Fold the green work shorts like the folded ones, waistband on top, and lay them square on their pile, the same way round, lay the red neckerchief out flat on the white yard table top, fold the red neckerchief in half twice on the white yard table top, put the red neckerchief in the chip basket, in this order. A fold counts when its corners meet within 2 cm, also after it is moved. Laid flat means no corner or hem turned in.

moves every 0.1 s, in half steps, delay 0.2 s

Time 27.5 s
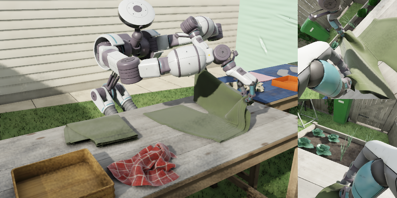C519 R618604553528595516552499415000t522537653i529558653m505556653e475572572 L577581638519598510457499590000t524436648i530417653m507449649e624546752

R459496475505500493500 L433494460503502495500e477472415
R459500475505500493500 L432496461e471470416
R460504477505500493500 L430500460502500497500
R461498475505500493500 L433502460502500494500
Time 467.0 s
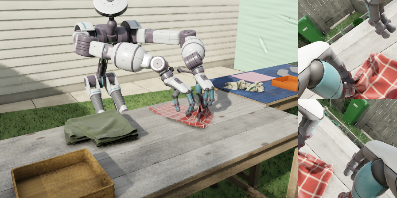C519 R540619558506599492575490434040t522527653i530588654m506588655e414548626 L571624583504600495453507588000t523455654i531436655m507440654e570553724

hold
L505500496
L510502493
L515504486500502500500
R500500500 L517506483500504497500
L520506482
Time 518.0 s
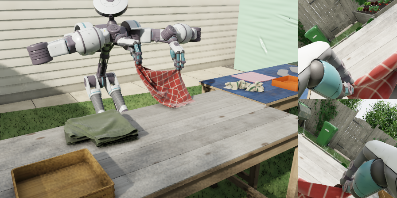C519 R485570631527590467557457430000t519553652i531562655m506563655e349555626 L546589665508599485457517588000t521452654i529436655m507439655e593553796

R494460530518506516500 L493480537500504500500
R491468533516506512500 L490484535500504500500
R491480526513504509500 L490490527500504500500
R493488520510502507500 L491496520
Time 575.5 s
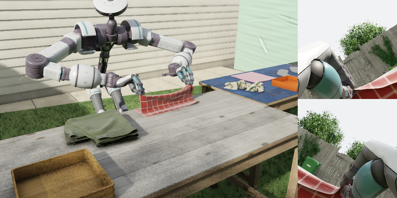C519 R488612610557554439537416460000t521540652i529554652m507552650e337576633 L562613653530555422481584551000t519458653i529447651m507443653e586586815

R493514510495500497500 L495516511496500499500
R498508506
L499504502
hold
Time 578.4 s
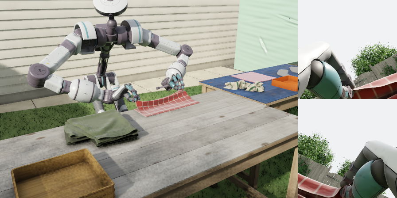C519 R481626624568530433521404479000t521540652i529554652m507552650e335593639 L551627673532529410490596527000t519458653i529447651m507443653e580595825

R494512508495500494500 L495514507492500497500
R498506503 L498506503
hold
hold
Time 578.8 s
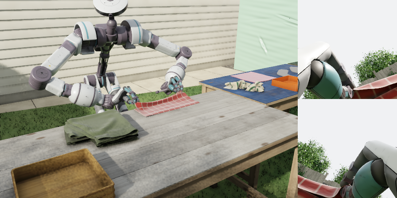C519 R479629626570521432515402485000t521540652i529554652m507552650e337596640 L550630675533521408493598520000t519458653i529447651m507443653e578599825

hold
hold
R499504502498498499500 L499504502498500499500
R495508504497498498500 L495508504497500498500
R491514506495498497500 L491512506494500498500
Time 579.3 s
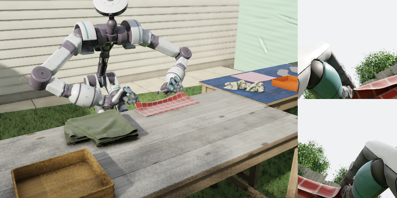C519 R479630626570521432515402485000t521540652i529554652m507552650e337597640 L550630675533520408493598519000t519458653i529447651m507443653e578600825

R491516506493498495500 L491514506492500497500
R493518507493498493500 L493516507492500497500
R493518507491498491500 L493518507491500496500
R491518506493498493500 L493518507490502497500
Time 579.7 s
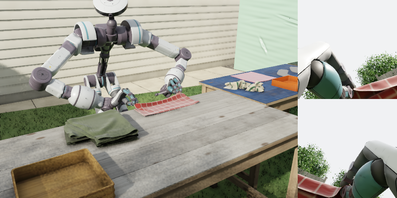C519 R478632627571517432512401489000t521540652i529554652m507552650e336598641 L548633677533516407495599515000t519458653i529447651m507443653e577602824

R491516506495498494500 L494520505491502499500
R495516504496498495500 L495518504494502498500
R495514504495498497500 L495518504497502498500
R496510502 L498512503497502498500
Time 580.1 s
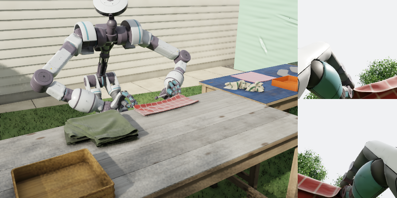C519 R476635629573510432507401493000t521540652i529554652m507552650e337601642 L547636678533510406497600509000t519458653i529447651m507443653e575606823

R497508500497500498500 L500508503
L500504500497500500500e503500492
hold
hold
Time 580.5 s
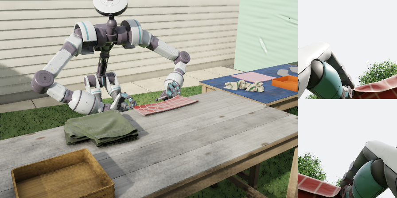C519 R475637629574507433506400496000t521540652i529554652m507552650e338603643 L546638678532508405498600507000t519458653i529447651m507443653e574608823

hold
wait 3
Rt503520493i500493496m499504502 Lt505476491i500505497m499500498
Rt501497500i501520505m498524506 Lt503500499i501480505m498477504
Rt501470502i501550505m498554506 Lt502529502i501449506m498449505
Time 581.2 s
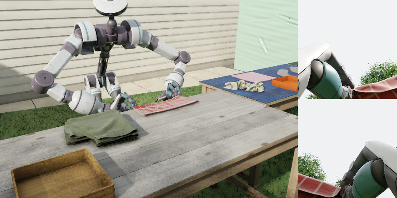C519 R476637629574507433506400496000t521540652i529554652m507552650e338603643 L546638678532507405498600507000t519458653i529447651m507443653e575608822

Rt501459502i501554503m500555503 Lt503545501i500442502m500447502
Rt500464501i499537499m501538499
Rt500482499i499520497m501517498 Lt500520499i500481497m501484497
Lt500506499
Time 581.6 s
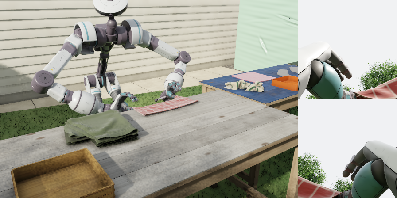C519 R476637629574507433506400496059t521518654i531596658m505599657e338603643 L546638678532507405498600507058t521480655i530403658m505400658e575608822

Ri500505499
hold
hold
R499502502
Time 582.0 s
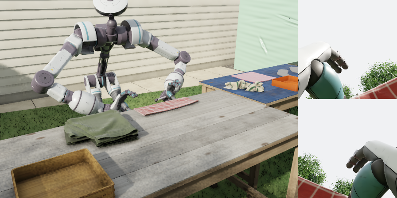C519 R476637629574507433505400496095t521500653i530616655m506615655e338603643 L546638678532507405498600507095t521500653i530385655m506384655e575608822

R500504503 L500504500
R499506504 L500506500
R498508503e504500498 L500508500
R498508503503500500500 L501508498
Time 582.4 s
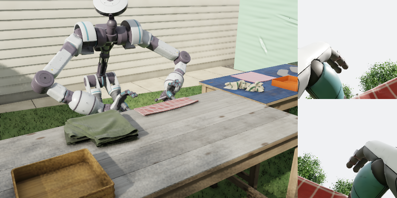C519 R475638629574507433506400496095t521500653i530616655m506616655e338603643 L546638678532507405498600507095t521500653i530385655m506384655e575608822

R498506503 L501508498
R498506503 L500508500
R498508503 L500508500
R498508503 L500508500
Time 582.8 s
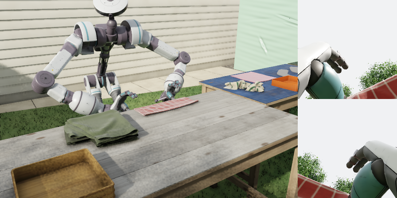C519 R475639630574507433505400495095t521500653i530616655m506616655e339604643 L546640678532507405498600507095t521500653i530385655m506384655e574609821

R499508502 L500508500498500499500
R499508502 L500508500
R502510501 L500508500
R500510503 L501508498
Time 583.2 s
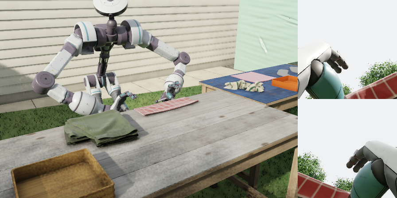C519 R475641631574507433505400495095t521500653i530616655m506616655e339605643 L546641678532507405498600506095t521500653i530385655m506384655e574610821

R499508502498500499500 L500508500
R499508502 L500508500
R500508500 L500506500
R500508500 L500508500
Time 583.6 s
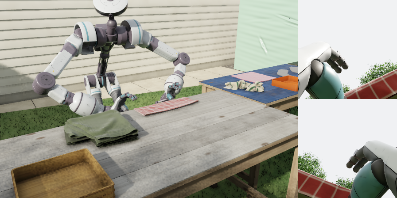C519 R475642631574507433505400495095t521500653i530616655m506616655e339606644 L546643678532506405498600506095t521500653i530385655m506384655e573611820

R500508500 L500508500
R499508502 L500508500
R500508503 L501506498
R500508503 L500506500
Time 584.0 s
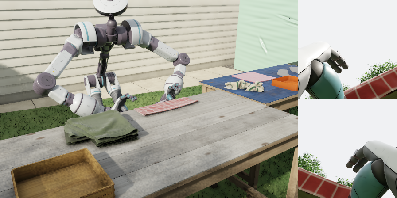C519 R475644631574507433505400495095t521500653i530616655m506616655e340607644 L546645678532506405498600506095t521500653i530385655m506384655e573611820

R502508501 L500508500
R500508500 L500508500
R499508502 L501508498498500499500
R499510502e508502499 L501508498
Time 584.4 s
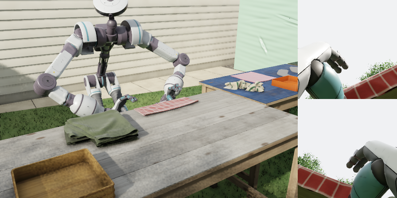C519 R475646631574507433505400495095t521500653i530616655m506616655e341608644 L546646678532506405498600506095t521500653i530385655m506384655e573612820

R499510502498500499500 L500508500
R500508500 L500506500
R499510502 L500506500
R500508503 L500506500
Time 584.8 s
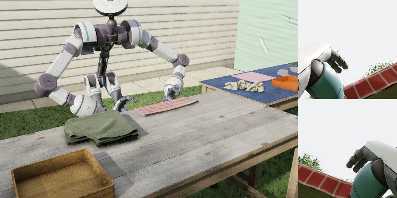C519 R475647632574506433504400496095t521500653i530616655m506616655e342608644 L546648678532505405499600505095t521500653i530385655m506384655e572613819

R500508503 L500508500
R501508498 L502508497
R503508495 L505506493
R507506490 L508504486
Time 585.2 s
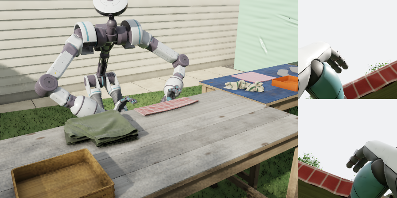C519 R475649632574506433504400496095t521500653i530616655m506616655e342609645 L546649678532505405499600505095t521500653i530385655m506384655e572614819

R510502485 L512502479
R513500482 L514502473
R514500480 L515502472
R514502480 L515502472
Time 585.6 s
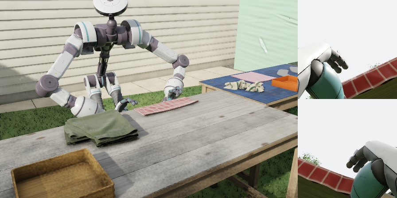C519 R476650630574506433504400496095t521500653i530616655m506616655e343610645 L548650675532505405499600505095t521500653i530385655m506384655e571615817

R514502480 L517500473
R512502484e513496492 L515502476
R508504486 L511504481
R505508489 L508508486
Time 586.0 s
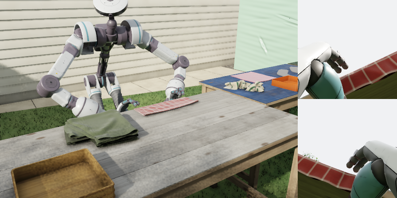C519 R479650626574506433504400496095t521500653i530616655m506616655e346610644 L551650670532505405499600505095t521500653i530385655m506384655e571617814

R503510495 L505510493
R501508498 L501508498e501500491
R500504500 L500506500
hold
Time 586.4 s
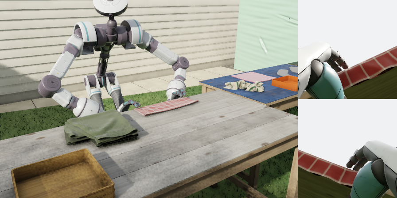C519 R480652624574506433504400496095t521500653i530616655m506616655e348610643 L553651666532505405499600505095t521500653i530385655m506384655e571618811

hold
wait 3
R500502500
L502502501
R500502500
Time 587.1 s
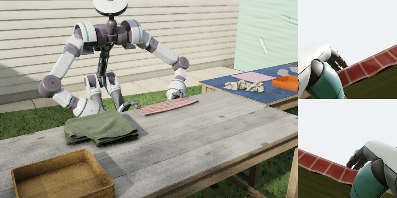C519 R480652624574506433504400496095t521500653i530616655m506616655e348611643 L553652666532505405499600505095t521500653i530385655m506384655e571618811

R500502500 L500504500
hold
R500502500
R500502500 L500502500
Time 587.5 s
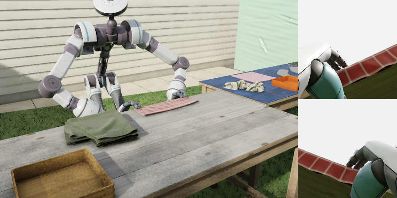C519 R480653624574506433504400496095t521500653i530616655m506616655e348611643 L553653666532505405499600505095t521500653i530385655m506384655e571618811

hold
R500502500
hold
hold
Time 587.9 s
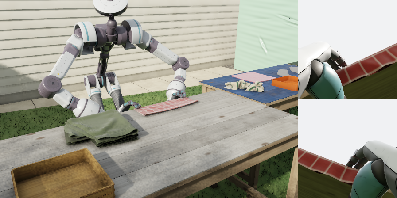C519 R480653624574506433504400496095t521500653i530616655m506616655e348611644 L553653666532505405499600505095t521500653i530385655m506384655e571618811

hold
R500502500 L500502500
R500506500 L500506500
R500506500 L500506500
R500506500 L500506500
R500506500 L500506500
R500506500 L500506500
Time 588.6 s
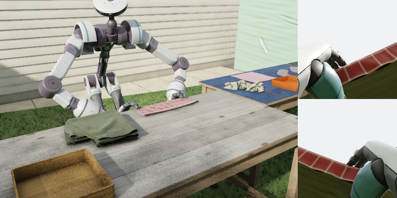C519 R480654624574506433504400496095t521500653i530616655m506616655e348612644 L553654666532505405499600505095t521500653i530385655m506384655e570619810

R500504500
L500502500m500501500
Ri500498500m500498500
hold
Rm500497499 Li500501499
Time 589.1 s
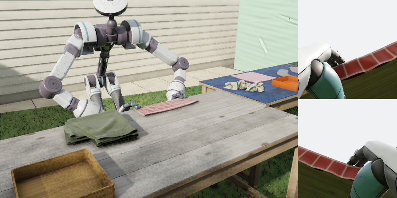C519 R480655624574505433504400496097t521500653i530617654m506617655e349612644 L553655666532505405499600505096t521500653i530384655m506383655e570619810

Ri499497500
hold
Rm500496500 Lm499502499
hold
Ri500497501 Li500502501
Lm500502500
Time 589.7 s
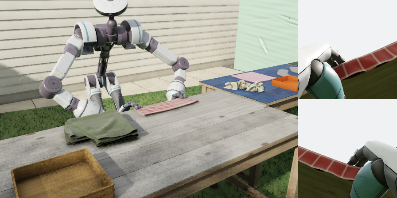C519 R480655624574505433504400496096t521500653i529617654m506617654e349612644 L553655666532505405499600505096t521500653i530384654m506383655e570619810

Ri500496501
Rm500496501
hold
R501504498 L502502497
R501504496m500496500 L503502495m501503501
R503504492 L504502491
R504502491i501496500 L505502489
R506504492 L506502487i499502500
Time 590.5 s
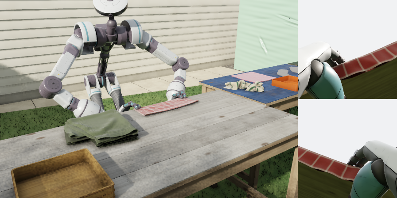C519 R480654624574505433504400497095t521500653i530616655m506616655e349612644 L553655666532505405499600505096t521500653i530384655m506384654e570619810

R506504492m499496500 L508502489
R503504492i500497500 L507502490
R504504491 L507502490i500502501
R504504491 L505502489
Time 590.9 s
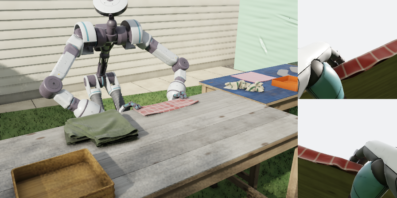C519 R481654623574505433504400497095t521500653i530615654m506615655e349612644 L554655664532505405499600505095t521500653i529384654m506384655e570620809

R506504492m500497500 L506502487m499503500
R505504493i499498501 L505504489
R503502495 L505504493
L502504497
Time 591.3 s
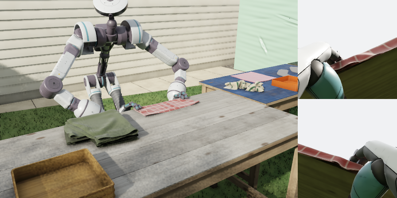C519 R481654621574505433504400497095t521500653i530615654m505615655e350612644 L555655662532505405499600505095t521500653i529385655m506384655e570620807

Rm501497500 Li501501500
hold
Li501501499m500502499
Rm500498500
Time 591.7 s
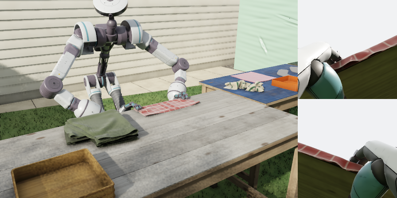C519 R482654621574505433504400497094t521500653i529615655m505615654e350612643 L555655662532505405499600505095t521500653i530384655m505384655e570620807

Ri500499500
Li500502500
hold
Lm501503500
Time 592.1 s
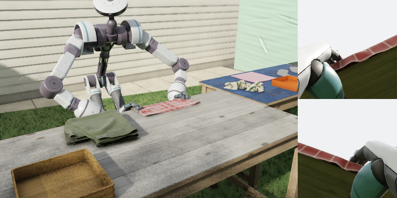C519 R482654621574505433504400496095t521500653i530615655m506615654e350612643 L555655661532505405499600505095t521500653i530384654m506384654e570620807

Lm501503501
Ri501499500m500498500 Li499502501
Rm500497500 L500500500t500498500i500505501m500504501
R500496500t500504500i500496500m500495500 L497488505t500495500i500508500m500506500
R500488500t500507500i500493500m500491500 L495472511t500491500i500511500m500509500
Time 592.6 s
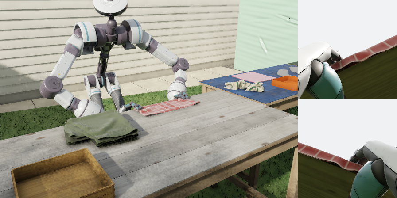C519 R482654621574505433504400496095t521500653i530615655m506615654e350612643 L555655662532505405499600505095t521500653i530384654m506384655e570620807

R500482500t500510500i500490500m500489500 L482466532502500501500t500489500i500511500m500510500
R497480500t500506500i500497500m500495500 L472466554t500489500i500511500m500510500
R496480502t500506500i500496500m500498500 L461468565503500502500t500489500i500511500m500511500
R497480505t500499500i500499500m500499500 L464462561506502502500t500489500i500511500m500511500
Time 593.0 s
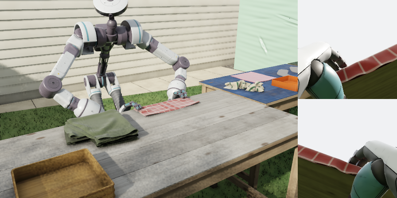C519 R482652621574506433504400496079t521508653i530607655m506607655e349611643 L553650666532506405498600506074t522490653i530396655m506394655e571618810

R498482506t500501500i500495500m500496500 L472446539512506504500t500490500i500505500m500511500e525440545
R495482507i500499500m500499500 L484428518518510506500t500491500i500505500m500505500e533422540
R495482507t500514499i500492499m500496499 L490416503523514506500t500498500i500503500m500504500e535412537
R494482505t500500499i500499500m500499500 L492422497525516506500t500498500e531412536
